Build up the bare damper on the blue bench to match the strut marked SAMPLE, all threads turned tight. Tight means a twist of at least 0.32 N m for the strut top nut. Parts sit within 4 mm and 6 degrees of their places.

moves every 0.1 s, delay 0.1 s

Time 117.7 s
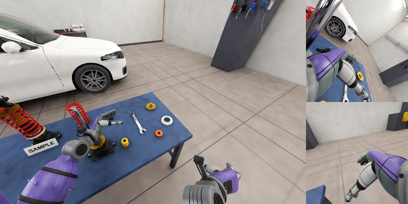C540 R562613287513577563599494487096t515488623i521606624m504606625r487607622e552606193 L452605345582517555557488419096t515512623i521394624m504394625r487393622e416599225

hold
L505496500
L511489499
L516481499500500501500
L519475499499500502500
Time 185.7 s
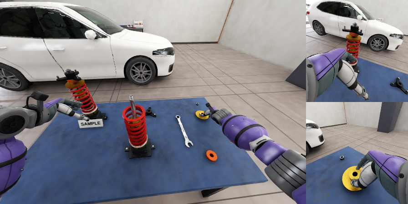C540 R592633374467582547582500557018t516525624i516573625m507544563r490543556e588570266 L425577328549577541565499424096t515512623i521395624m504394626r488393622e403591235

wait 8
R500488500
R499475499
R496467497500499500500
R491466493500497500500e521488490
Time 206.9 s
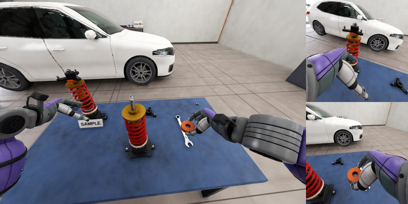C540 R533576311449584517531500595029t516517624i515577626m507545563r490543556e617549244 L425577328549577541565499424096t515512623i521395624m504394626r488393622e403591235

R465463505500493501500e481490540
R464462506500493501500e477486541
R465462506501493500500e474484539
R465463505501493500500e474482536
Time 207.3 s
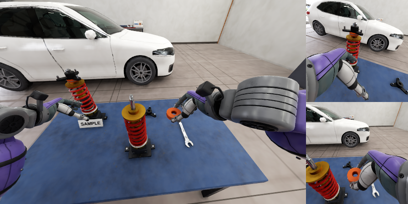C540 R518560313447584512521500598029t516517624i515577626m507545563r490543556e607543261 L425577328549577541565499424096t515512623i521395624m504394626r488393622e403591235

R466463505500494500500e472480534
R467464505500494500500e471478530
R468466505500494501500e473478525
R476475504500495501500
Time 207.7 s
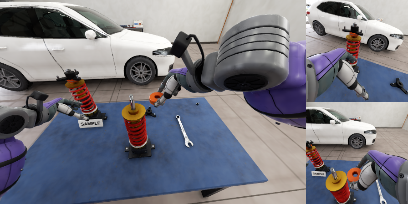C540 R503545315446584507512500599029t516517624i515577626m507545563r490543556e595534275 L425577328549577541565499424096t515512623i521395624m504394626r488393622e403591235

R484482502
R492490501
R498496500501499500500
R500500500
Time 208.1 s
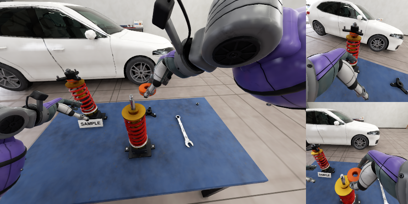C540 R499539315446584506509499600029t516517624i515577626m507545563r490543556e591531278 L425577328549577541565499424096t515512623i521395624m504394626r488393622e403591235

hold
hold
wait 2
R491499502
R480499503499501500500
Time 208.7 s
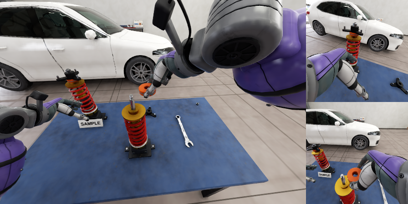C540 R498540316445584506509499600029t516517624i515577626m507545563r490543556e590531279 L425577328549577541565499424096t515512623i521395624m504394626r488393622e403591235

R474499503
R475499503
R481502503
R486505502
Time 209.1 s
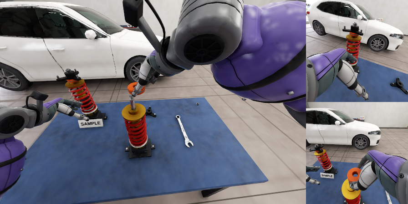C540 R488539317446584505509500600029t516517624i515577626m507545563r490543556e581529284 L425577328549577541565499424096t515512623i521395624m504394626r488393622e403591235

R492509501
R496513500
R499516500
R500517500e504508498
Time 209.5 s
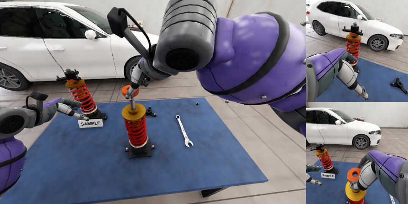C540 R485544317446584505510500600029t516517624i515577626m507545563r490543556e579533285 L425577328549577541565499424096t515512623i521395624m504394626r488393622e403591235

R500521500
R501525500
R501524500
R500520501
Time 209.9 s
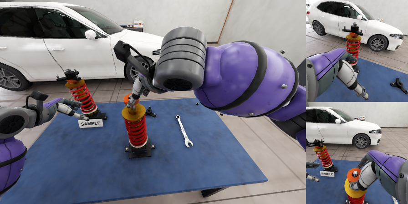C540 R485554317446584505510500600030t515516625i515576626m507545563r490543556e581538283 L425577328549577541565499424096t515512623i521395624m504394626r488393622e403591235

R500516501
R500512500
hold
hold
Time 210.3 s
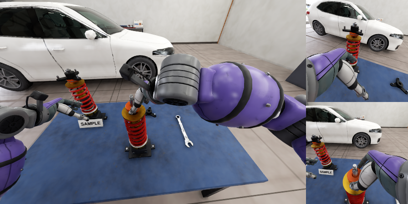C540 R485559317445584506510500600030t516516625i515576626m507545563r490543556e581542283 L425577328549577541565499424096t515512623i521395624m504394626r488393622e403591235

R499502501
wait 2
Rt500511499i501491499
Rt500503500i500497500
Rt500499500i500501500
Rt500499500i500501500
Rt500499500i500502500
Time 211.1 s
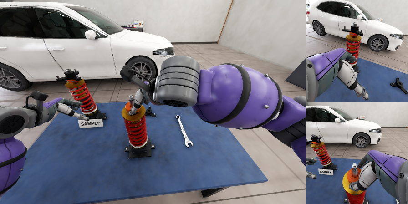C540 R485560318445584505510500600033t516513625i515577626m507545563r490543556e581542283 L425577328549577541565499424096t515512623i521395624m504394626r488393622e403591235

R500501500t500498500i500503500
Rt500495500i500507500m500499502r500499502
Rt499493500i500508500m500499506r500499505
Rt499496500r500499505
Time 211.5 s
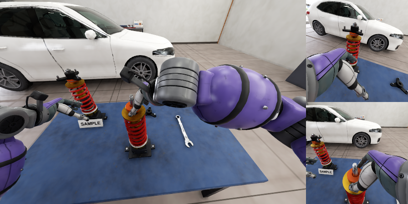C540 R485560317446584505510500600040t515509625i515584626m507544565r490542558e581542283 L425577328549577541565499424096t515512623i521395624m504394626r488393622e403591235

Rm500500506r500499506
Rm500500506r500499505
Rr500499504
hold
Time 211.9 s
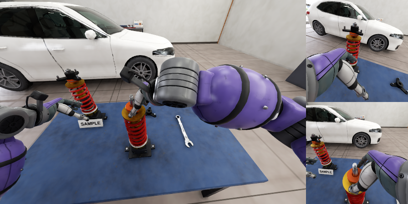C540 R485560318446584505510500600043t515507625i515586626m507544573r490540565e581542283 L425577328549577541565499424096t515512623i521395624m504394626r488393622e403591235

hold
hold
hold
hold
Rm500500501
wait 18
R506491499
R513483499
R522478499e519484492
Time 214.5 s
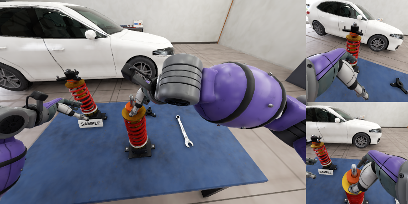C540 R488556317446584506510500600043t515507625i515586626m507544575r490540566e583540282 L425577328549577541565499424096t515512623i521395624m504394626r488393622e403591235

R528480499
R534491505
R536507512
R534523519499499500500
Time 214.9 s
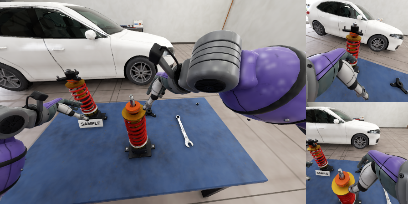C540 R501553319446584505510500600043t515507625i515586626m507544575r490540566e595539275 L425577328549577541565499424096t515512623i521395624m504394626r488393622e403591235

R530533522
R528538524500500501500
R527538523e515517481
R528538523e512513483
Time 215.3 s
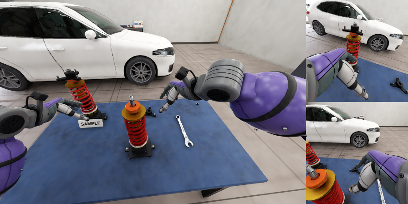C540 R514568329445583504509500600043t515507625i515586626m507544575r490540566e602547266 L425577328549577541565499424096t515512623i521395624m504394626r488393622e403591235

R527537523
R527537524501499501500
R527537523
R528537523
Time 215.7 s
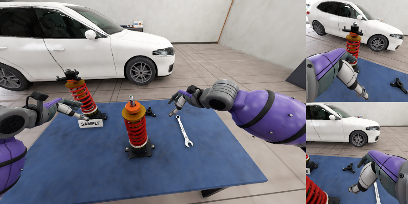C540 R526584339444583504507500600043t515507625i515586626m507544575r490540566e605553260 L425577328549577541565499424096t515512623i521395624m504394626r488393622e403591235

R527536523
R527537523
R527537523500500501500e495507502
R527537524
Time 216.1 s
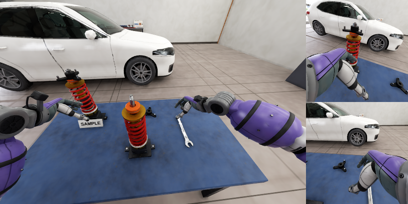C540 R538601349443582504507500600043t515507625i515586626m507544575r490540566e604557260 L425577328549577541565499424096t515512623i521395624m504394626r488393622e403591235

R528536524
R526536522
R524532520
R519526516
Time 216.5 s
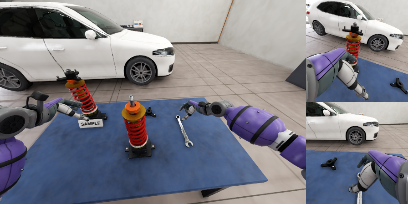C540 R549616359443582504507501600043t515507625i515586626m507544575r490540566e598562263 L425577328549577541565499424096t515512623i521395624m504394626r488393622e403591235

R513517511501500500500
R507509505
R502503502
hold
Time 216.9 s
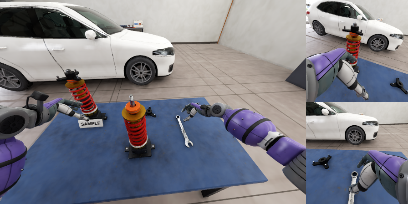C540 R552621362443582504507500600043t515507625i515586626m507544575r490540566e595565264 L425577328549577541565499424096t515512623i521395624m504394626r488393622e403591235

hold
hold
B500499501
B501496508
B504490519
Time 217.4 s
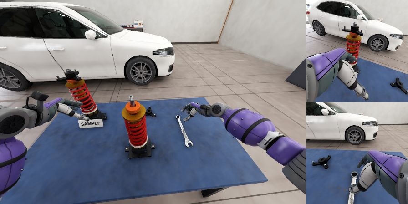C540 R553620362443582504507500600043t515507625i515586626m507544575r490540566e595565265 L425577328549577541565499424096t515512623i521395624m504394626r488393622e404591234

B507484531
B509478541
B511473550
B513470557
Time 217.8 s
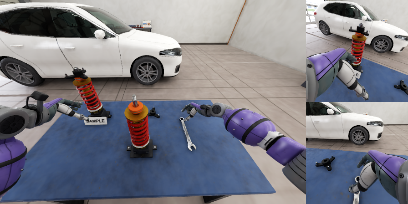C540 R553620362443582504507500600043t515507625i515586626m507544575r490540566e595565267 L425577328549577541565499424096t515512623i521395624m504394626r488393622e405591233

B514468562
B515466566
B515465567
B514467563
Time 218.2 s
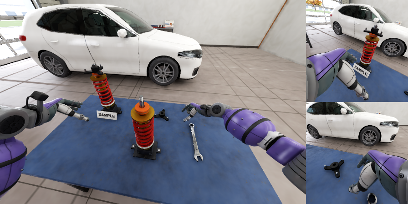C540 R552620362443582504507500600043t515507625i515586626m507544575r490540566e595565267 L425577329549577541565499424096t515512623i521395624m504394626r488393622e405591233

B514468562
B513471556
B511475547
B508480537
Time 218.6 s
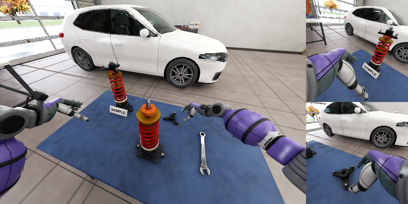C540 R552621362443582504507500600043t515507625i515586626m507544575r490540566e595565266 L425577328549577542565499424096t515512623i521395624m504394626r488393622e404591234

B505487526
B503493515
hold
hold
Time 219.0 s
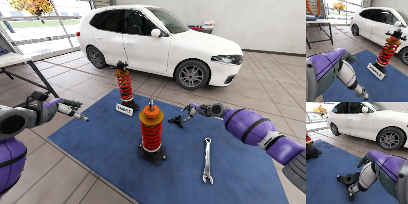C540 R552620362443582504507500600043t515507625i515586626m507544575r490540566e594565265 L425577328549577542565499424096t515512623i521395624m504394626r488393622e403591235

hold
hold
hold
hold
hold
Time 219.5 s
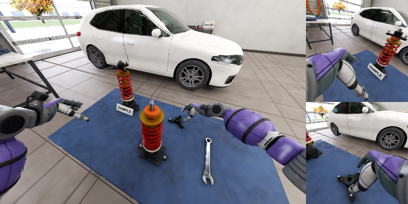C540 R552620362443582504507500600043t515507625i515586626m507544575r490540566e595565264 L425577329549577541565499424096t515512623i521395624m504394626r488393622e403591235

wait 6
R500500500500501501500
R500500499500502503500t501505500i501495500m500500498r500500499
R501500499500502503500t501500500i501500500m499500500r500500501
R501500499500501502500t501506500i501494500m500500499r500500499
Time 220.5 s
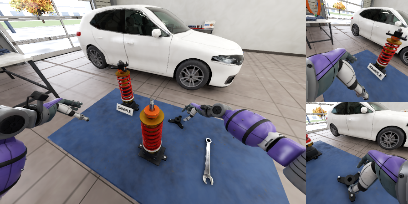C540 R553620362441580506509500600039t515510625i515583626m506544573r490540565e595566264 L425577329549577541565499424096t515512623i521395624m504394626r488393622e403591235

Rt500499500i500502500m500500501r500500501
R499500499500500501500
hold
R500500500
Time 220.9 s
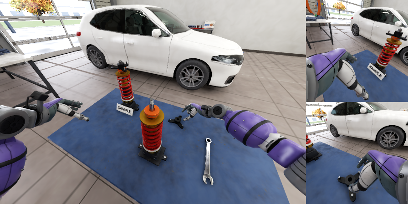C540 R553620361439579506509500600040t515509625i515585626m506544574r490540566e595566263 L425577328549577541565499424096t515512623i521395624m504394626r488393622e403591235

hold
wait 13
R494508501500501500500
R488516502
R487518503500501500500
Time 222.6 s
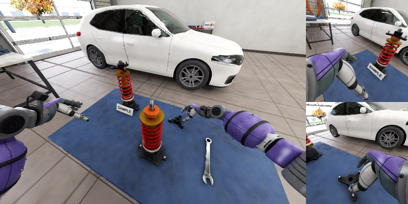C540 R550624362439579506510500599041t515509625i515585626m506544574r490540566e593568264 L425577328549577541565499424096t515512623i521395624m504394626r488393622e403591235

R489517503500502500500
R492517501
R494516500
R497514501
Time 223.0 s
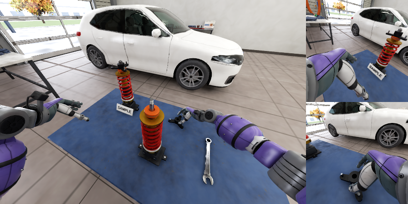C540 R546631363439579507512500599041t515509625i515585626m506544574r490540566e588571265 L425577328549577541565499424096t515512623i521395624m504394626r488393622e403591235

R497513501
R499508500
hold
hold
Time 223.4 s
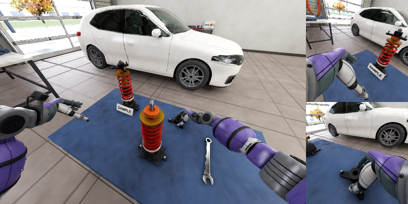C540 R546634363439579507512500599041t515509625i515585626m506544574r490540566e586573266 L425577328549577541565499424096t515512623i521395624m504394626r488393622e403591235

Rt500502500i500498500
Rt500504500i500496500
hold
Rt500503500i500496500
Rt500503500i500496500
Rt500503500i500495500
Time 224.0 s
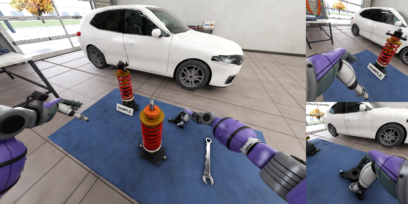C540 R546634363439579507512500599034t515513625i515581626m506544574r490540566e586573266 L425577328549577541565499424096t515512623i521395624m504394626r488393622e403591235

Rt500503500i500495500
Rt500504500i500494500
Rt500504500i500494500
Rt500505500i500499500
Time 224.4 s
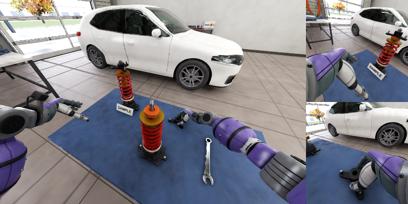C540 R546634363440579507512500599027t515517625i515575626m506544574r490540566e586573266 L425577328549577541565499424096t515512623i521395624m504394626r488393622e403591235

Rt500505500
Rt500505500
Rt500504499i500493499
Rt501510498i501486498m500500497r500500497
Rt501514497i502482496
Rt501514497m500500497r500500497
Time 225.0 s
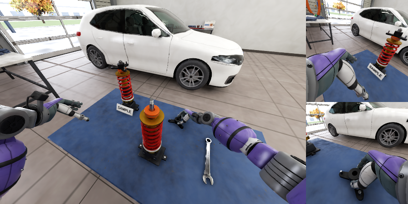C540 R546634363440579507512500599022t515521625i515572626m506544572r490540564e586573266 L425577328549577541565499424096t515512623i521395624m504394626r488393622e403591235

Rt501516497i502483496m500500497r500500497
Rt501516496m500500497
Rt501517496i502483496m500500497r500500497
Ri502482496m500500497r500501497
Rm500500497
